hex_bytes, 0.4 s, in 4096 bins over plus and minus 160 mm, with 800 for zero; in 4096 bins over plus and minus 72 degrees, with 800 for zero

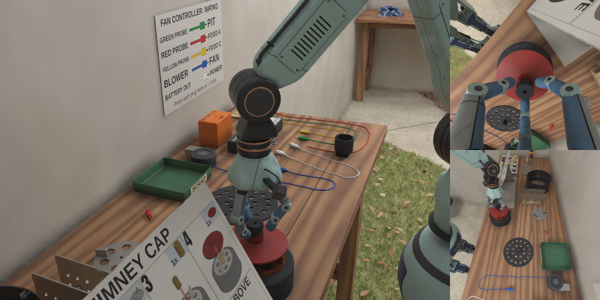R 39 482 703, 0 100 0, -99 0 12, 40, tips 0 -28 146, 24 14 146, -24 14 147. Base. Camera 618, -2 42 91, 100 4 0

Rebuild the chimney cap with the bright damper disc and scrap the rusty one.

800800800800802A61D218008458007C17DE80183F7DE801800800800
